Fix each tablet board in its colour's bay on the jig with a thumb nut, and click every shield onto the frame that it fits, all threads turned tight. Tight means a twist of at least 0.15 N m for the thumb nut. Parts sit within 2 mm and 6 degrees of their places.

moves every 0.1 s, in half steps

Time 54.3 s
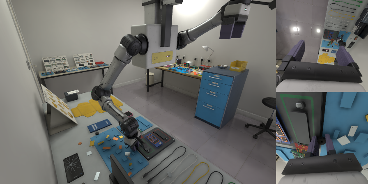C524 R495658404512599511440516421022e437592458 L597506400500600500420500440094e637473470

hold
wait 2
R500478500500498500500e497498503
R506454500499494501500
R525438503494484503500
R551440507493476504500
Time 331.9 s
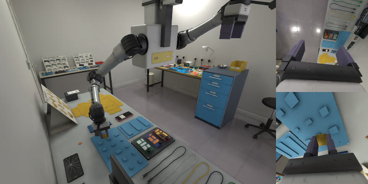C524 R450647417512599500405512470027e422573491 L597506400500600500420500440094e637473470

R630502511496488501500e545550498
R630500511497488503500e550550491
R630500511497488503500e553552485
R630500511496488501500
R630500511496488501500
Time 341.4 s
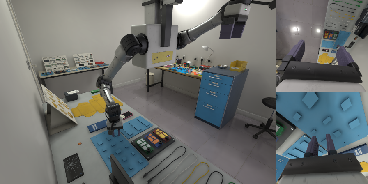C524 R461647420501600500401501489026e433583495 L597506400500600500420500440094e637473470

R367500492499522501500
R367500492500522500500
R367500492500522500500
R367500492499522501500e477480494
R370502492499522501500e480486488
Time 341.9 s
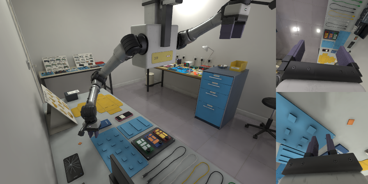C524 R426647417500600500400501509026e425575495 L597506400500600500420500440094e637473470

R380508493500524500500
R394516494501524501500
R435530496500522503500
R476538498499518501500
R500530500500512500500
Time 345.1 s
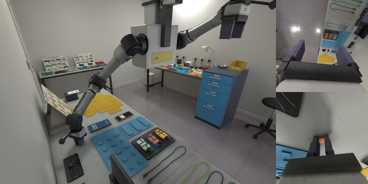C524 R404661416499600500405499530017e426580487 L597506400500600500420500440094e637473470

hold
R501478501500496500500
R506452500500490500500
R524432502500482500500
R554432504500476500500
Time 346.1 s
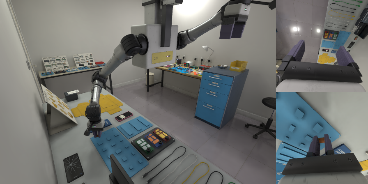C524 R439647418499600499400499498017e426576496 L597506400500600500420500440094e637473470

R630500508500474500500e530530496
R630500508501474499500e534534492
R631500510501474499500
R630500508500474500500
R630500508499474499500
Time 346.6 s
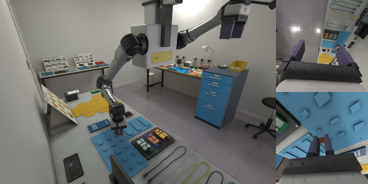C524 R473647421499600499403499474017e435585493 L597506400500600500420500440094e637473470

R629500510500474497500
R629500510501474499500
R629500507500474500500
R626502507500474500500
R606506506500476500500
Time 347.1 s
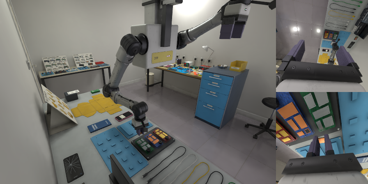C524 R506647423499600499412499452017e449597484 L598506400500600500420500440094e637473470

R583512506501478499500
R547524505501478499500
R518532502500480500500
R501524499500488500500
hold
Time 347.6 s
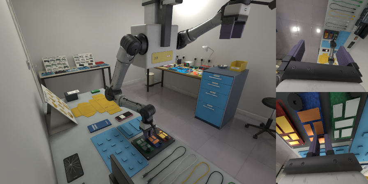C524 R515653423500600499421499439017e454600478 L597506400500600500420500440094e637473470

hold
hold
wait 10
R501506501500496497500
R501510504499494496500
R500512503
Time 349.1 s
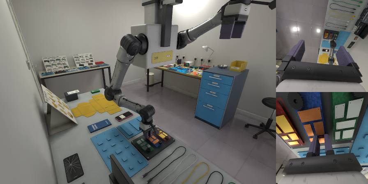C524 R515654424501600499422500438017e453600478 L597506400500600500420500440094e637473470

R500510500500498497510
R501506499501498499505
R500502500500500500500
R500502500
hold
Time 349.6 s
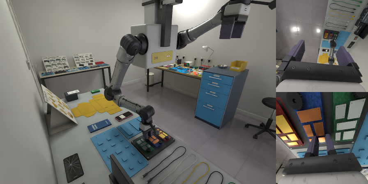C524 R515655424502600499422501437022e453600478 L597506400500600500420500440094e637473470

hold
hold
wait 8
R500496500500502503500
R500492500501504504484
R501492499
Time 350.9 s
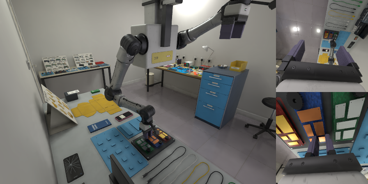C524 R515654424501600500421500438022e454600478 L597506400500600500420500440094e637473470

hold
hold
hold
hold
hold
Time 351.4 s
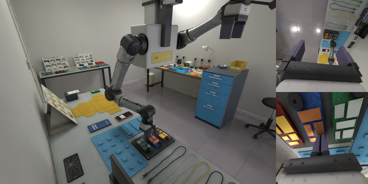C524 R515654424500600500421500439002e454600478 L597506400500600500420500440094e637473470

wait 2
R500504500
R500508500
R500510500
R500510500
R499510501
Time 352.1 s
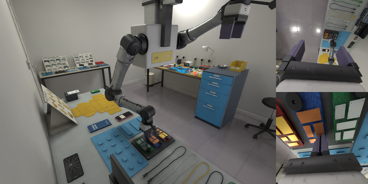C524 R515655423500600500421500438002e454600478 L597506400500600500420500440094e637473470

R499512501
hold
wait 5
R499488501500500500540
R500460500500500500540
R504426496500500500540
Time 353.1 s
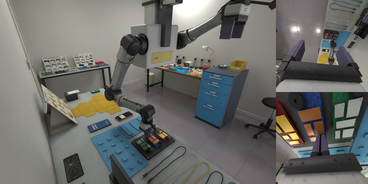C524 R515652424501600500421500438005e453600478 L598506400500600500420500440094e637473470

R510404493501502501540
R517398489501502501540
R520404486500500500540
R517424489500500500540
R511446492500500500540
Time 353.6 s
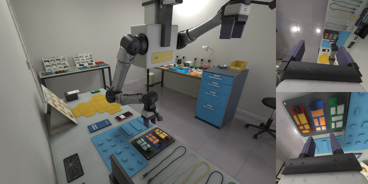C524 R519628421501600500421500439050e457602472 L597506400500600500420500440094e637473470

R507472496500500500540
R503490497500500500535e511504497
hold
hold
hold
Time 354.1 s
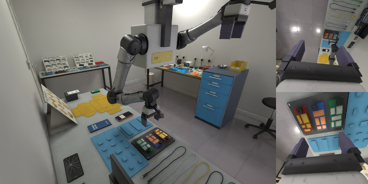C524 R520624421500600500421500439094e459603471 L597506400500600500420500440094e637473470

hold
hold
hold
hold
hold
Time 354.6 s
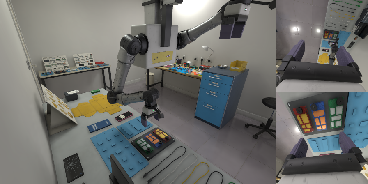C524 R520624421500600500421500439094e459603471 L597506400500600500420500440094e637473470

hold
hold
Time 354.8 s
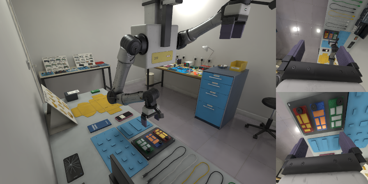C524 R520624421500600500421500439094e459603471 L597506400500600500420500440094e637473470

hold
hold
hold
hold
hold
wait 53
done
